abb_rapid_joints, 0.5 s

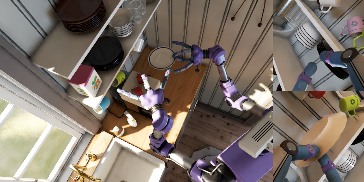R joints 44 3 102 85 -84 -3, 732 -63 1376, 60 80 -2, 2 2 100, 0, tips 0 -10 175, 116 0 177, 0 7 178, -116 0 177. L joints 64 17 122 68 -113 47, 632 241 1581, 96 -27 -1, -1 0 -100, 15, tips 0 17 178, 144 0 159, 0 -17 178, -146 0 157. Camera 133 460 2530, 43 -13 -89, -57 -81 -15
T_ROB_R: MoveAbsJ [44.0,3.4,101.9,85.0,-84.2,-3.5], vmax, fine, tool0;
T_ROB_R: g_MoveTo 0.0;
T_ROB_R: Set_thumb [0.0,-10.3,175.3];
T_ROB_R: Set_index [115.8,0.0,176.8];
T_ROB_R: Set_middle [0.1,7.5,177.9];
T_ROB_R: Set_ring [-115.7,0.0,176.8];
T_ROB_L: MoveAbsJ [63.8,17.0,121.9,68.1,-113.2,47.4], vmax, fine, tool0;
T_ROB_L: g_MoveTo 14.6;
T_ROB_L: Set_thumb [0.0,17.0,178.5];
T_ROB_L: Set_index [144.3,0.0,159.2];
T_ROB_L: Set_middle [0.3,-17.2,178.5];
T_ROB_L: Set_ring [-145.9,0.0,157.3];

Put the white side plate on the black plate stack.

T_ROB_R: MoveAbsJ [48.4,-0.9,102.9,94.3,-89.0,-0.8], vmax, fine, tool0;
T_ROB_R: Set_thumb [0.0,3.7,166.3];
T_ROB_R: Set_index [115.4,0.0,177.0];
T_ROB_R: Set_middle [1.0,-22.6,153.9];
T_ROB_R: Set_ring [-115.8,0.0,176.7];
T_ROB_L: MoveAbsJ [44.0,43.5,124.9,88.3,-66.5,26.0], vmax, fine, tool0;
T_ROB_L: g_MoveTo 14.9;
T_ROB_L: Set_thumb [0.0,16.5,178.0];
T_ROB_L: Set_index [146.9,0.0,156.6];
T_ROB_L: Set_middle [0.3,-17.4,178.6];
T_ROB_L: Set_ring [-145.4,0.0,157.8];
